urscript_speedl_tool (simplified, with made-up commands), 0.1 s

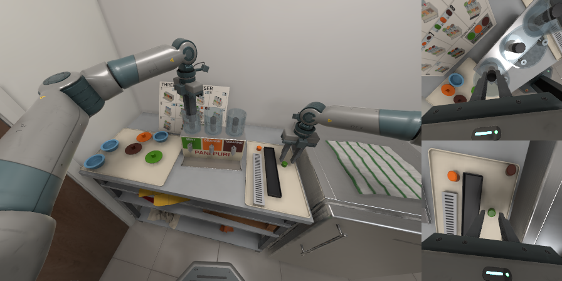R 373 533 446, 0 100 0, 98 0 -20, 41. L -89 356 547, 0 100 0, 71 0 -70, 25. Base. Head 2 42. Camera 582, 0 67 74, 100 0 0

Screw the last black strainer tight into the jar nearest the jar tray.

right: speedl(in_tool([0.000, 0.000, 0.000, 0.00, 0.00, 0.00]), a=5)
right: rq_move(174)
left: speedl(in_tool([0.000, 0.000, 0.000, 0.01, -0.01, 0.04]), a=5)
left: rq_move(176)
set_base([0.000, 0.000, 0.00])
set_head([0.00, 0.00])
